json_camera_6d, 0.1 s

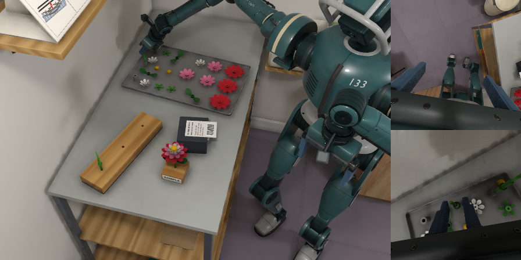R -223 -351 1741, -47 31 83, 52 -65 55, 26. L 309 89 970, 0 65 76, -69 -55 47, 110. Base. Camera 1197, 0 -65 -76
{"right": {"position": [-0.223, -0.351, 1.741], "rotation": [-0.708, -0.691, -0.146, 0.525, -0.654, 0.545], "gripper": 0.026}, "left": {"position": [0.309, 0.089, 0.970], "rotation": [-0.728, 0.523, -0.444, -0.686, -0.553, 0.473], "gripper": 0.110}, "base": [0.000, 0.000, 0.000]}

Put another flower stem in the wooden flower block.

{"right": {"position": [-0.223, -0.352, 1.741], "rotation": [-0.706, -0.693, -0.148, 0.525, -0.651, 0.548], "gripper": 0.026}, "left": {"position": [0.310, 0.089, 0.969], "rotation": [-0.728, 0.523, -0.444, -0.686, -0.553, 0.473], "gripper": 0.110}, "base": [0.000, 0.000, 0.000]}
